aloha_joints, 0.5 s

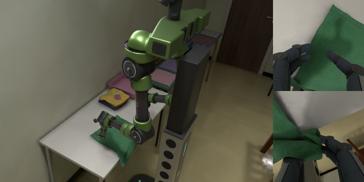R joints 13 -28 95 29 -79 89, 184 -219 34, -28 -14 -95, -24 -95 21, 0, tips 0 -4 146, 12 5 148, -12 4 146. L joints -16 -17 94 39 -53 102, 376 88 78, 14 2 -99, 28 -96 2, 30, tips 0 24 145, 12 -23 146, -12 -23 147. Torso joints 819. Base. Camera -393 1144 1328, 38 -74 -55, -86 -50 8
[-0.275, -0.291, 1.636, 0.678, -0.931, 1.779, 0.24, 0.000, 0.024, 0.145, 0.012, -0.023, 0.146, -0.012, -0.023, 0.147, 0.221, -0.497, 1.654, 0.507, -1.374, 1.552, 0.00, 0.000, -0.004, 0.146, 0.012, 0.005, 0.148, -0.012, 0.004, 0.146, 0.819, 0.000, 0.000, 0.000]

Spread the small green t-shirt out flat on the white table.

[-0.316, -0.120, 1.343, 0.795, -0.770, 1.535, 0.24, 0.000, 0.025, 0.146, 0.012, -0.024, 0.147, -0.012, -0.023, 0.147, 0.221, -0.497, 1.654, 0.507, -1.374, 1.552, 0.00, 0.000, 0.021, 0.131, 0.012, -0.016, 0.136, -0.012, -0.014, 0.136, 0.819, 0.000, 0.000, 0.000]
